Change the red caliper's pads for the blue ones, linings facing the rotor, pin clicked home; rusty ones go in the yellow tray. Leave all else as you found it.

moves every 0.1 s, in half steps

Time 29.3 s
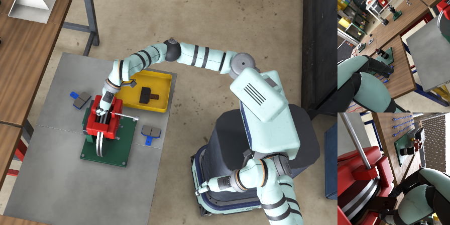C564 R456830411451587509481500402011t513523604i514555605m506536555e528820476 L555785321500600500599500514081t513510603i518411604m503410605e616786278

R506460500m500501498
R505448503
R505440503
R504440501
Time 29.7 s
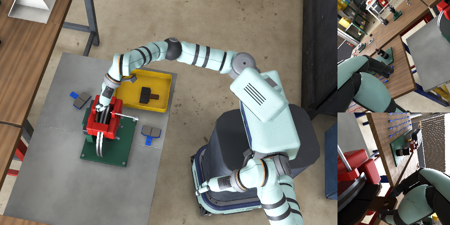C564 R457820411451587509481500402011t513523604i514555605m506537553e528814473 L555785321500600500599500514081t513510603i518411604m503410605e616786278

R504444507
R506448521
R513460542
R520476565
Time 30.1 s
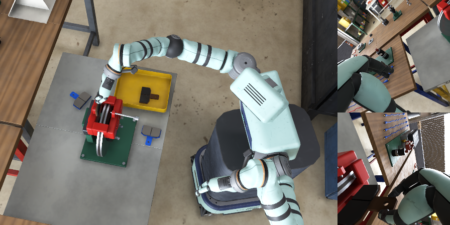C564 R458810415451587509481500402011t513523604i514555605m506537553e529809474 L555785320500600501599500514081t513510603i518411604m503410605e616786278

R522490581
R522496585
R524498585500498500500
R524502585
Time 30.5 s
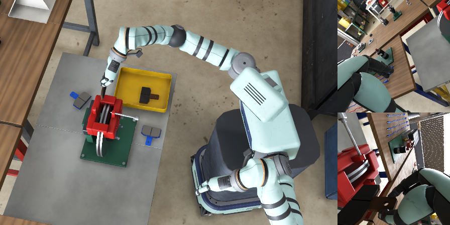C564 R462809433450586509482499402011t513523604i514555605m506537553e533811488 L555785321500600500599500514081t513510603i518411604m503410605e616786278

R523504583
R523506583
R523512583
R522516581
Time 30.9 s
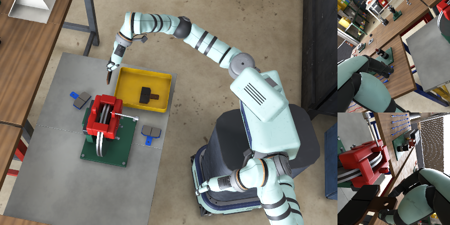C564 R466812451450586508482499402011t513523604i514555605m506537553e540814502 L555785321500600501599500514081t513510603i518411604m503410605e616786278

R522522579
R519528578500498500500
R520536571e541516544
R518544566
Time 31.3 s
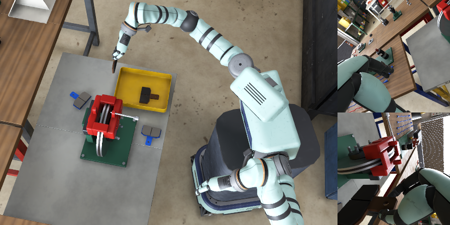C564 R470819468450586508483499401011t513523604i514555605m506537553e549818514 L555785321500600500599500514081t513510603i518411604m503410605e616785278

R518552559
R515562550501498498500
R510570539
R506574527
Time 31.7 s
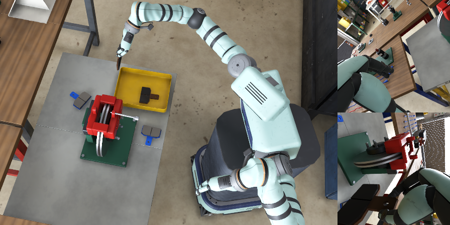C564 R473833480450587507484499401011t513523604i514555605m506537553e558824521 L555785321500600500599500514081t513510603i518411604m503410605e616785278

R505578515
R504580507
R501578498500498500500
R499578490t503521493
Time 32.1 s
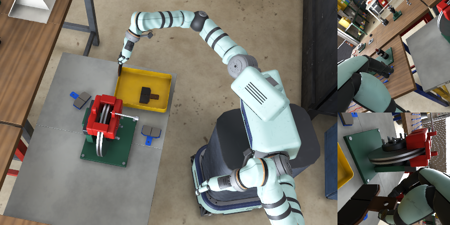C564 R473852482450587507485499401011t513523604i514555605m506537553e562832524 L555785321500600500599500514081t513510603i518411604m503410605e616785278

R498578486
R499574484
R499564484
R500546485
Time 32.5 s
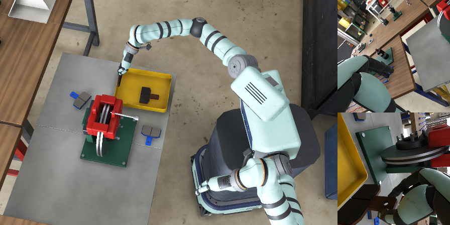C564 R472869478451587507485499401011t514523604i514555605m506537553e562841522 L555785321500600500599500514081t513510603i518411604m503410605e616785278

R502526491
hold
hold
hold
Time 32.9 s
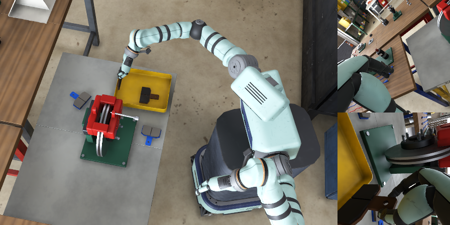C564 R472873477451587507485499401011t514523604i514555605m506537553e562844522 L555785321500600500599500514081t513510603i518411604m503410605e616785278

R502496499
R502498499
R502512499
R504526499e499512498
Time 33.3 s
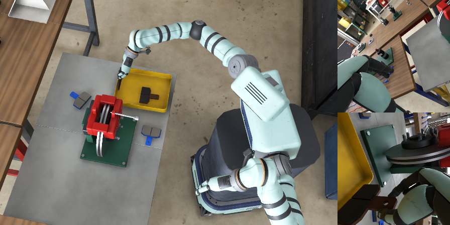C564 R472874477451587507485499401011t514523604i514555605m506537553e562845521 L555785321500600500599500514081t513510603i518411604m503410605e616785278

R504536499500498500500e499516496
R504540499
R508538500
R520534498
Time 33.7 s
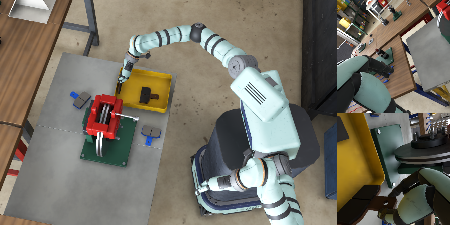C564 R472883477451587507486499401011t514523604i514555605m506537553e563849521 L555785321500600500599500514081t513510603i518411604m503410605e616786278

R538520493501500502500
R550510491
R556514491
R554520492
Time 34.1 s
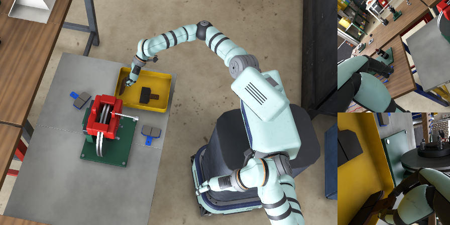C564 R480888476450586507486500401011t514523604i514555605m506537553e571849525 L555785321500600500599500514081t513510603i518411604m503410605e616786278

R548528494
R542532494
R536534493
R528536496
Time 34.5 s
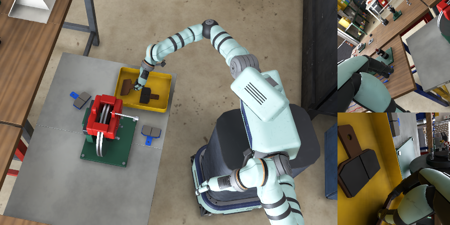C564 R490895474450586507486500401011t514523604i514555605m506537553e578850528 L555785321500600500599500514081t513510603i518411604m503410605e616786278

R520532498
R514526498t500515496i501485495
R510518497t500505499i500495499
R506508498t500499500i500501500
